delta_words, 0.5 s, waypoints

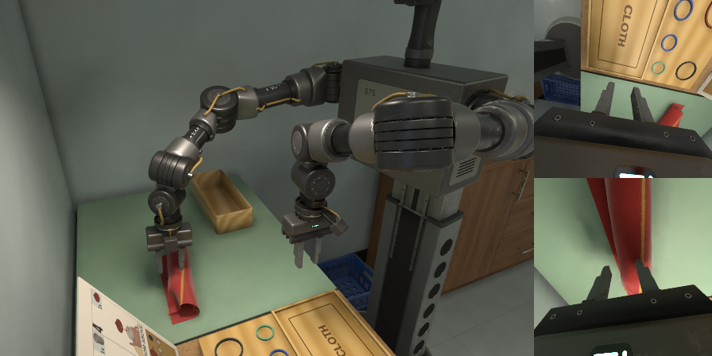R -254 652 779, -7 100 -2, 94 7 34, 43. L 94 540 672, 0 100 0, -91 0 -41, 30. Camera 723, 0 44 90, 100 -1 0

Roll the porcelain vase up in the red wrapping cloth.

R left 6 up 20 near 1 tipnear 1 tipleft 2 L left 1 down 1 tipaway 0
